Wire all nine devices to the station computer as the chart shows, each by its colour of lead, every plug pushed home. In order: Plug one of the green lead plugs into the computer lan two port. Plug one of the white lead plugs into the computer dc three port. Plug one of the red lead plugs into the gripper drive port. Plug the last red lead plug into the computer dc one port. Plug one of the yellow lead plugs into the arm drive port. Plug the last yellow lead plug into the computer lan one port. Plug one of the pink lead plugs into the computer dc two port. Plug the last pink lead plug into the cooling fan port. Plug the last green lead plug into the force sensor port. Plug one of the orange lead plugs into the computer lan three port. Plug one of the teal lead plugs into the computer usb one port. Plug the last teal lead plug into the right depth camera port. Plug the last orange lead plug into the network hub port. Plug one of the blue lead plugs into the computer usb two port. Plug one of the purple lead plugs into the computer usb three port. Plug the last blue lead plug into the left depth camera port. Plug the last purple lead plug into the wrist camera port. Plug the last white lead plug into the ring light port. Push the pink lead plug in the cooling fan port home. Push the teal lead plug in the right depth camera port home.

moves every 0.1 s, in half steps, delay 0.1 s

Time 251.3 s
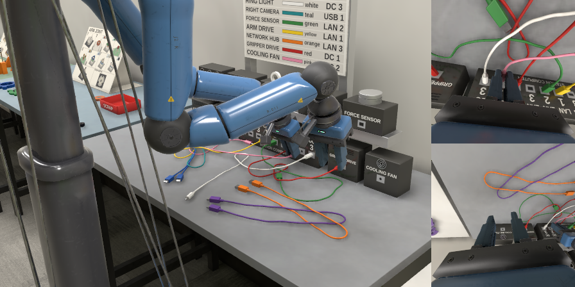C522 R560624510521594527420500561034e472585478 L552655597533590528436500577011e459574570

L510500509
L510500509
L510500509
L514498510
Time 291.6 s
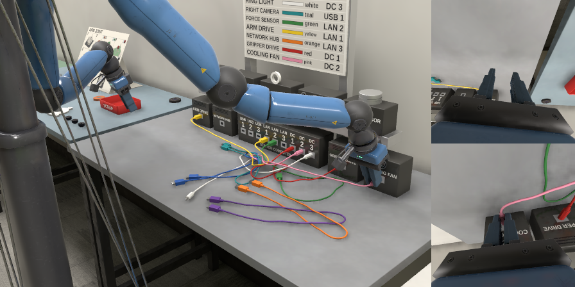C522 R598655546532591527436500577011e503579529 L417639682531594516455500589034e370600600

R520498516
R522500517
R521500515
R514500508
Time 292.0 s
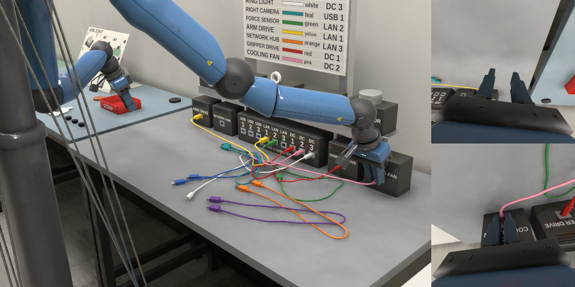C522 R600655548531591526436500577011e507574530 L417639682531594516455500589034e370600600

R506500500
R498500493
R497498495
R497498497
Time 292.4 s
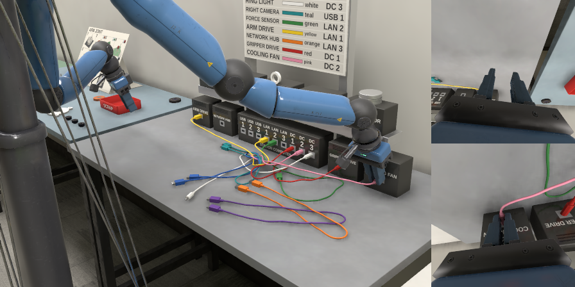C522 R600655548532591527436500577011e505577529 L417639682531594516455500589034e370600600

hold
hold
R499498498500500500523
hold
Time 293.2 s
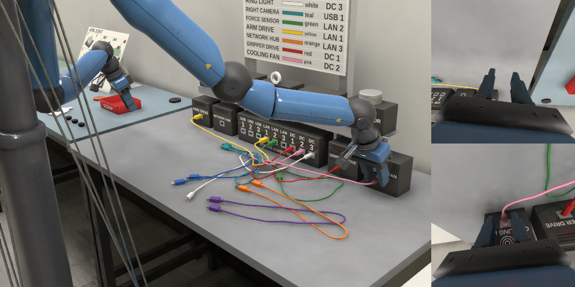C522 R600655547533591527436500577034e504577529 L417639682531594516455500589034e370600600

R498498499
R490482491501500498500
R478466483501498496500
R449456489501492498500
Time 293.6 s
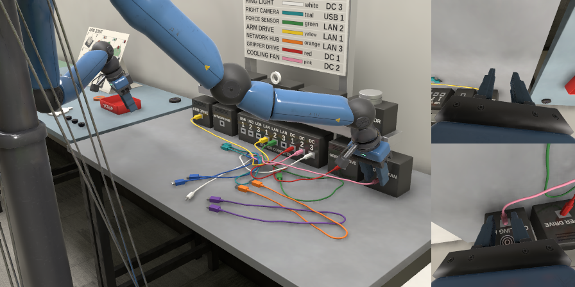C522 R598652546533590527436501577034e499582528 L417639682531594516455500589034e370600600

R424456502500484500500
R409474531498472499500
R404494561498464499500
R402506577500460500500
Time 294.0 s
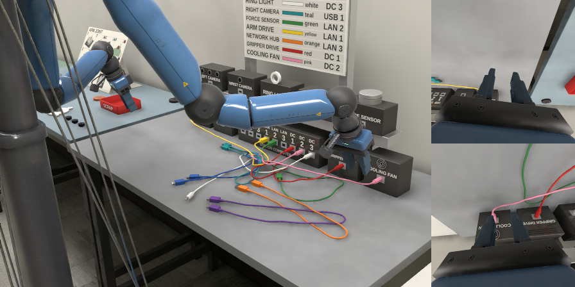C522 R581645550530590531425502566034e482592529 L417639682531594516455500589034e370600600

R401510581499456502500
R399512578499456502500
R398512576501456502500
R398510570501456502500
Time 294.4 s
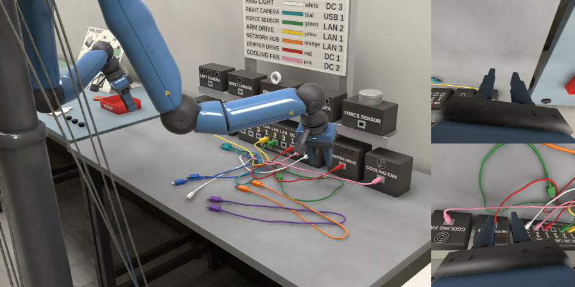C522 R559647567518591538408502539034e468597532 L417639682531594516455500589034e370600600

R403508559501458502500
R424508546501468502500
R449506531501478502500
R475502515501488502500
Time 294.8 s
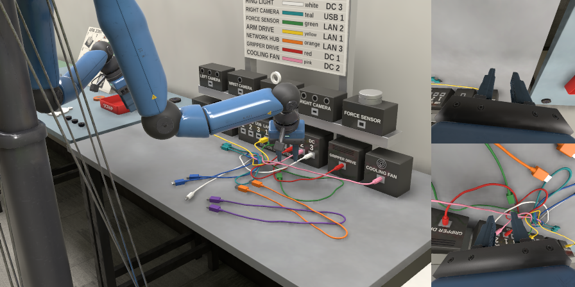C522 R541649579506591542401501512034e460599532 L417639682531594516455500589034e370600600

hold
hold
hold
R498500499500500500472
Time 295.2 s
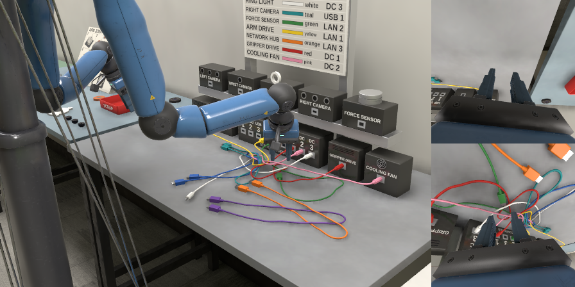C522 R539649580504591542400500509034e460599532 L417639682531594516455500589034e370600600

hold
R500500500
hold
hold
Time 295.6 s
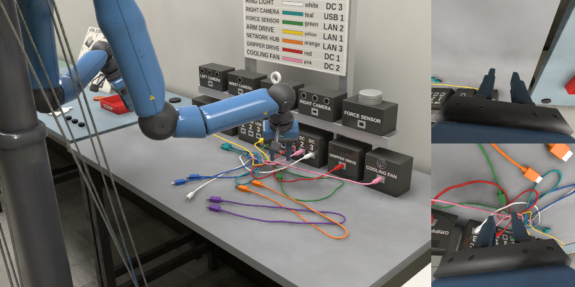C522 R539649580504591542400500509024e460599532 L417639682531594516455500589034e370600600

hold
hold
hold
R499500498
R499510489500496500500
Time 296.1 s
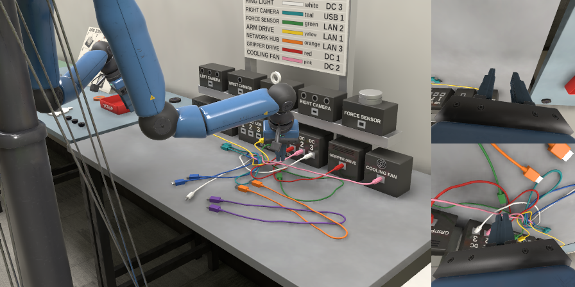C522 R539649580504591542400500509002e460599532 L417639682531594516455500589034e370600600

R497522482500492500500
R499536483499494502500
R498544487499496502500
R500538494
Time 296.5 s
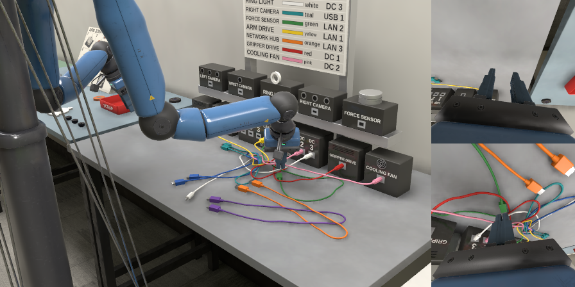C522 R538657576501591542400499504002e460599532 L417639682531594516455500589034e370600600

R501530498
R501516498
hold
hold
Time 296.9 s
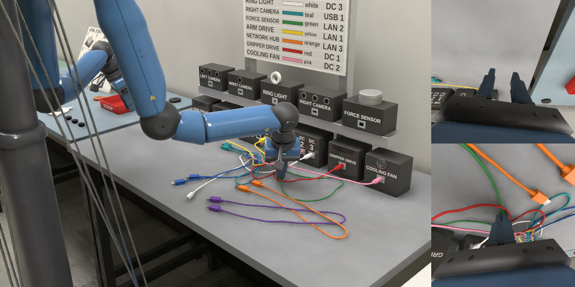C522 R539661576501591542400499504002e461599532 L417639682531594516455500589034e370600600

hold
hold
R500500500500500500519
hold
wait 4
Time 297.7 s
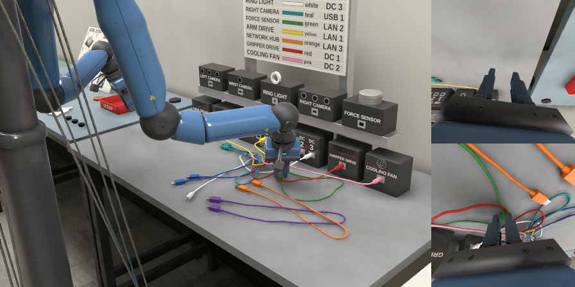C522 R539661576501591542400499504021e461599532 L417639682531594516455500589034e370600600

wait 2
R496506505
R495514511
hold
R499502502
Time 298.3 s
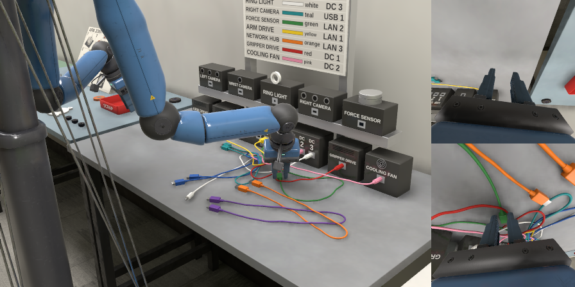C522 R538663577501591542400499504021e461599532 L417639682531594516455500589034e370600600

hold
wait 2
R500500500500500500479
hold
hold
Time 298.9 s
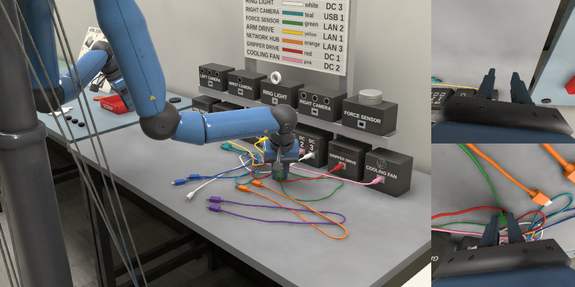C522 R538663577501591542400499504019e461599532 L417639682531594516455500589034e370600600

hold
hold
hold
R500490500
R500470500
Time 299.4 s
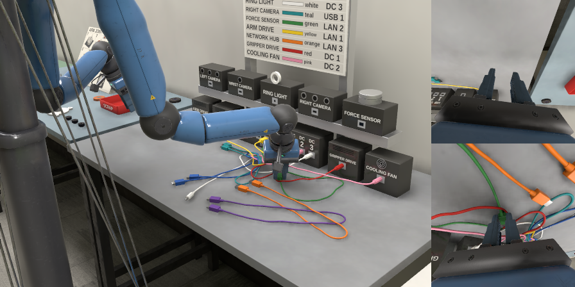C522 R538662577501591542400499504015e461599532 L417639682531594516455500589034e370600600

R502446499
R505426497500502500500
R522418488498512499500
R546420472498528499500
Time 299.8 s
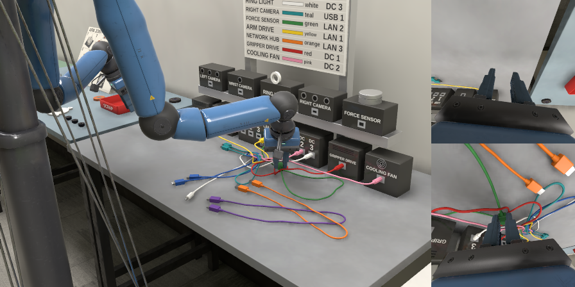C522 R539649577503591542400500507015e461599532 L417639682531594516455500589034e370600600

R566428459498540499500
R579438451498548499500
R585444446498552499500
R584446442500552500500
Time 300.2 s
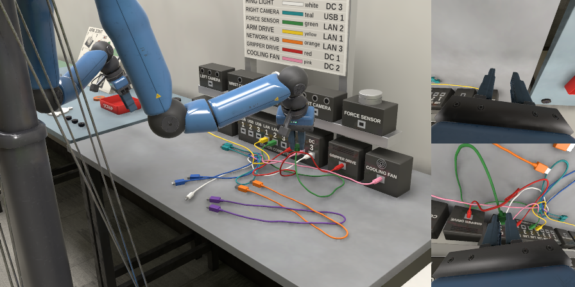C522 R555634567516591538408500538015e470597532 L417639682531594516455500589034e370600600

R581448445501550498500
R577452452501546498500
R572458469502538499500
R568468489502528499500
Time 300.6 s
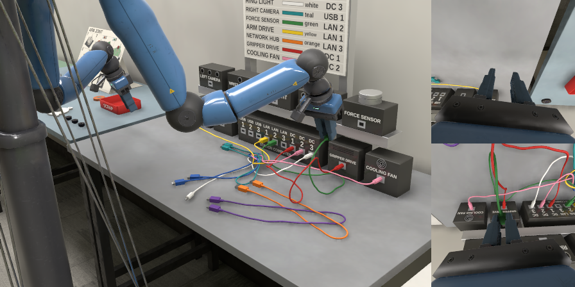C522 R573623556529591530428500569015e481593531 L417639682531594516455500589034e370600600

R557480505500518500500
R543492517
R526498518501502498500
hold
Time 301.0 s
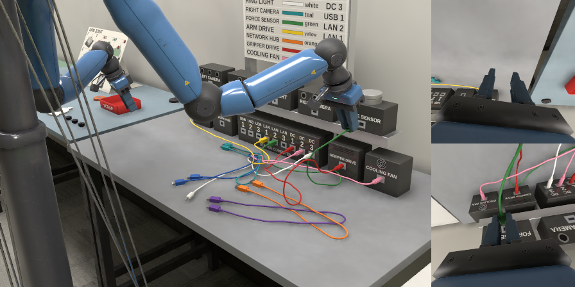C522 R584620557532591527436500577015e489588533 L417639682531594516455500589034e370600600

hold
hold
hold
hold
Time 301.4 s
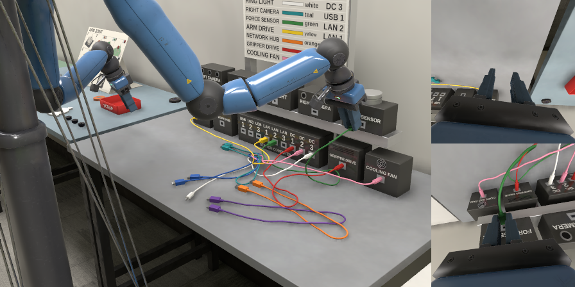C522 R584619558533590527436500577015e489588533 L417639682531594516455500589034e370600600

hold
R503498503498500501500
R507498506
R508498507
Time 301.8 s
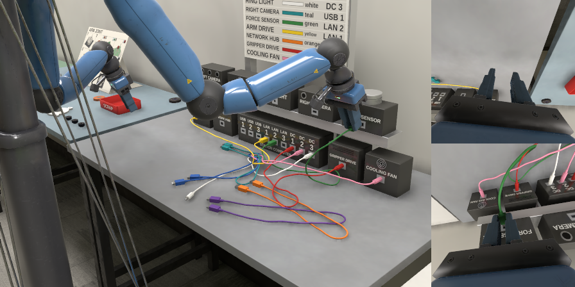C522 R585619558532591526436500577015e490588533 L417639682531594516455500589034e370600600

R510498507
R512498510
R512498510
R508498507
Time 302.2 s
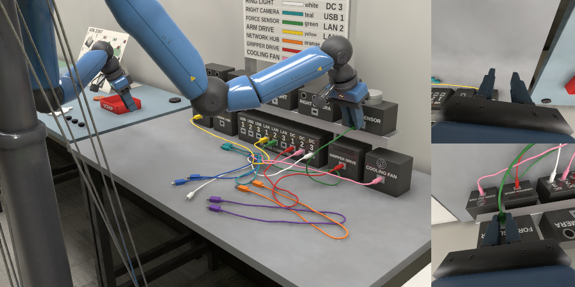C522 R587619560532591526436500577015e492586534 L417639682531594516455500589034e370600600

hold
hold
R510498507
R515498513
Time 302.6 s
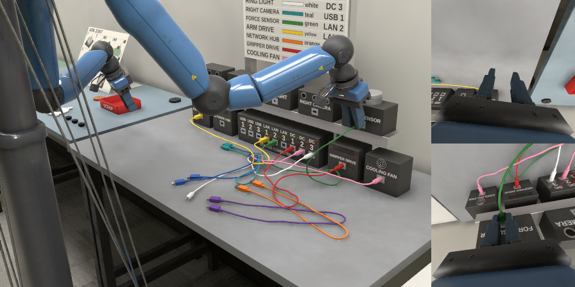C522 R588619560531591526436500577015e493586534 L417639682531594516455500589034e370600600

R518498516
R520500516
R517498513
R516500511
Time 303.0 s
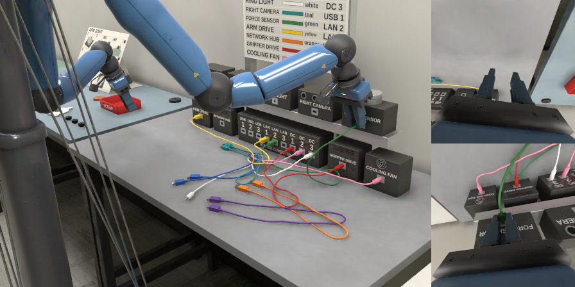C522 R588619561530592525436500577015e495584535 L416639682531594516455500589034e370600600

R507500504
R501500498
R498498499
hold
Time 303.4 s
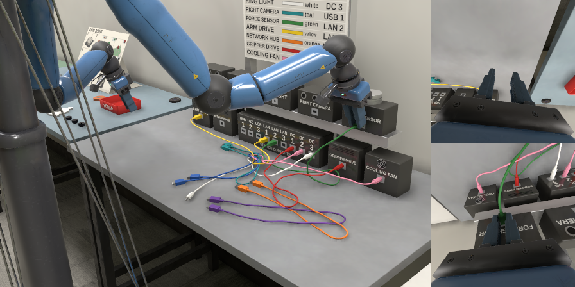C522 R588619561532591526436500577015e493586535 L417639682531594516455500589034e370600600

hold
R500498500502500499519
hold
hold
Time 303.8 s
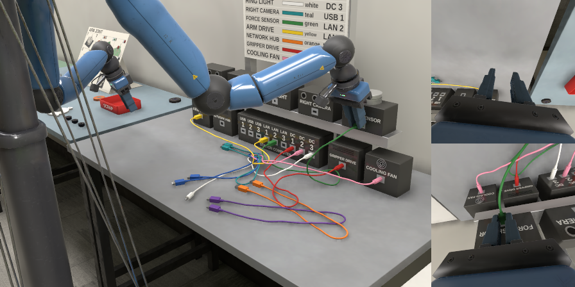C522 R588619561532591527436500577022e493586535 L417639682531594516455500589034e370600600

hold
R496498499
R488486490
R476474482500498500500
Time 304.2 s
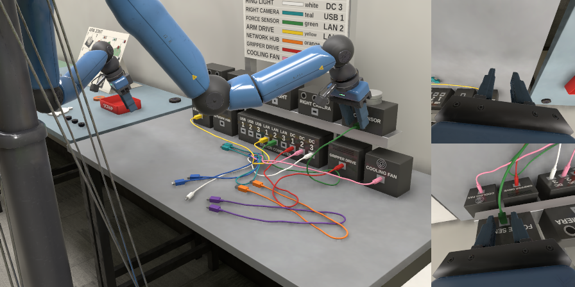C522 R587618560532591527436500577034e492586534 L417639682531594516455500589034e370600600

R454470478496486501500
R432478482493474502500
R421508497491458503500
R419538513488442505500
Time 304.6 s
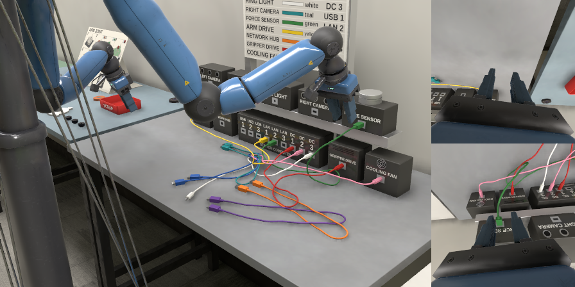C522 R574615557526592528422503563034e485591532 L417639682531594516455500589034e370600600

R420554522490436505500
R424558525493436504500
R424558523494436505500
R423556521496436505500
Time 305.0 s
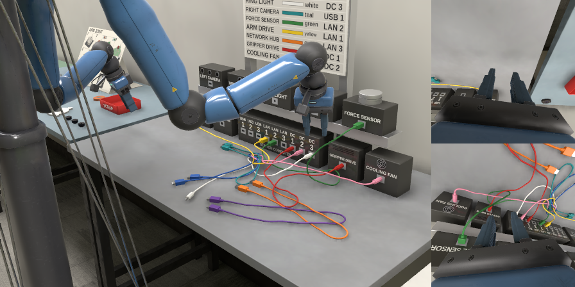C522 R557627562508595531402503518034e476595532 L417639682531594516455500589034e370600600

R421554520498436506500
R421550520501436504500
R421548518505436506500
R420548516507436506500
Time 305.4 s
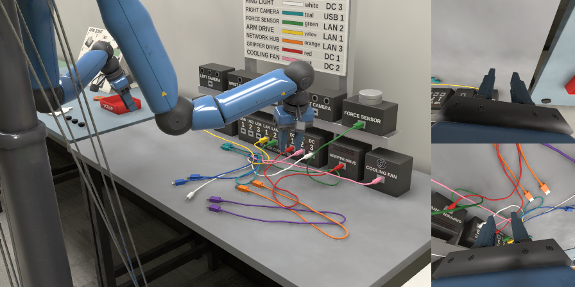C522 R539639567489595531405499469034e468597533 L417639682531594516455500589034e370600600

R423544514508438507500
R426538511510442507500
R439530509511454505500
R457522506508466502500
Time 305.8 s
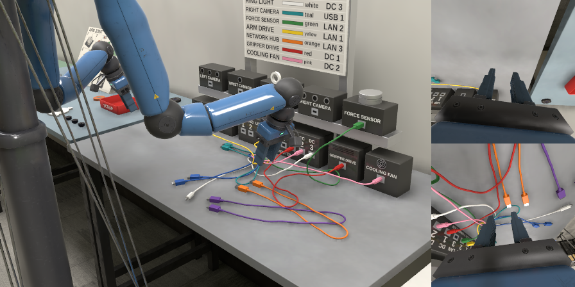C522 R523647569472591529427499432034e462599532 L417639682531594516455500589034e370600600

R479510502504482501500
R494502500
hold
hold
R502498501500500500493
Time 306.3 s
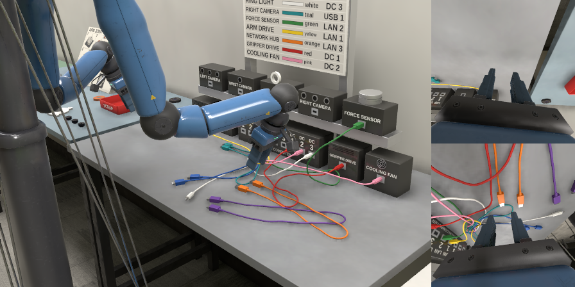C522 R520649570469591528433500426034e461599532 L417639682531594516455500589034e370600600

hold
R500500500
hold
R501502498
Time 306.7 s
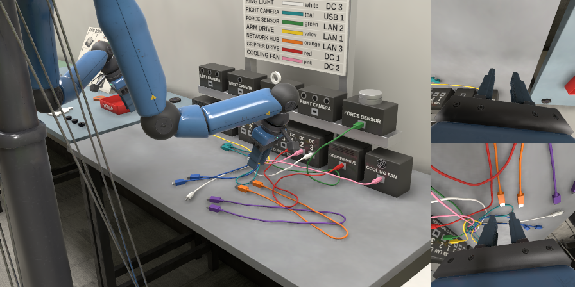C522 R520649570469591528433500426027e461599532 L417639682531594516455500589034e370600600

R502514494499504502500
R505530489499506502500
R506544487500506500500
R505552489500506500500
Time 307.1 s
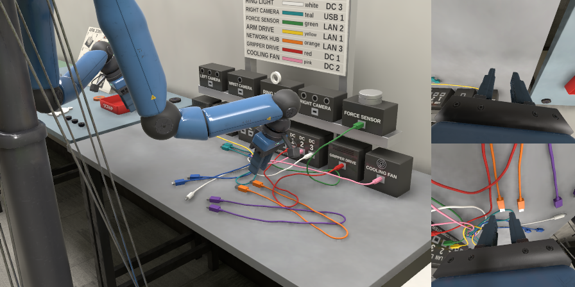C522 R521655568469590529430500428027e461599532 L417639682531594516455500589034e370600600

R502544492
R501530498501502498500
R500516500
hold
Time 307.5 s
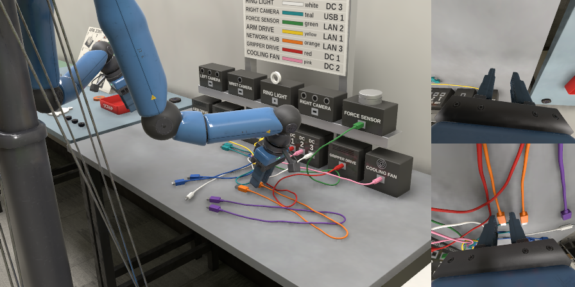C522 R521663567470590530429500430027e462599532 L417639682531594516455500589034e370600600

hold
hold
hold
R500500500500500500473
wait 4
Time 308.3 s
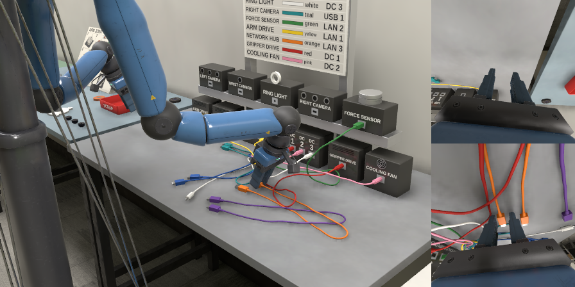C522 R521663567470591530429500430024e462599532 L417639682531594516455500589034e370600600

hold
hold
hold
R500486500
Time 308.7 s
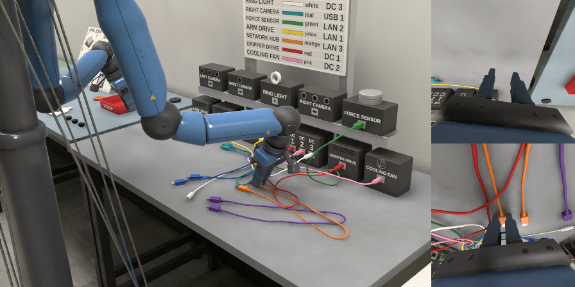C522 R521663567470591530429500430015e462599532 L417639682531594516455500589034e370600600

R500466500
R501448504496508501500
R502438513490522499500
R506450521486538498500
